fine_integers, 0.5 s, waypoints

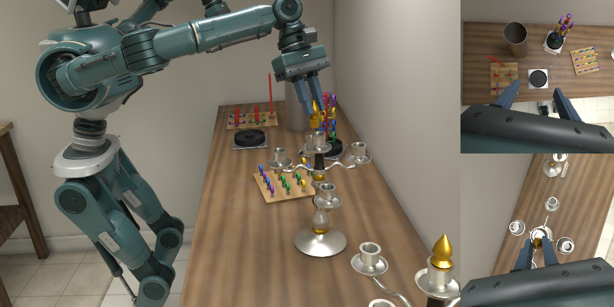R 631 -404 1136, 23 -36 -90, -86 -51 -1, 20. L 437 262 1186, 41 -10 -91, -25 -97 0, 68. Base. Camera 517 -1272 1439, -8 91 -41, 99 4 -10
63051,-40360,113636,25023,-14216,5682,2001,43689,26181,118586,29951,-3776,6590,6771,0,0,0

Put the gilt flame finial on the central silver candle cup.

63498,-41543,112036,25020,-14192,5721,12,43638,26171,118612,29951,-3777,6592,6771,1,-4,0
